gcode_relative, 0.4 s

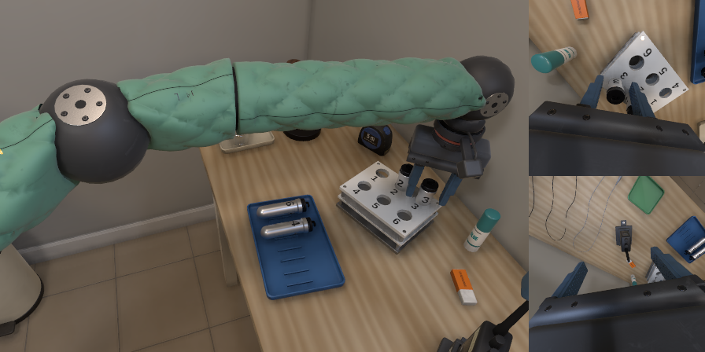R 606 -464 302, 0 0 -100, 0 100 0, 110. L 897 -329 91, -4 2 -100, -10 99 2, 46. Camera 366 -277 585, 63 32 -71, 45 -89 0

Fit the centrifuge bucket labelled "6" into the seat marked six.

T2 G91 G1 X-1.4 Y1.8 Z30.0
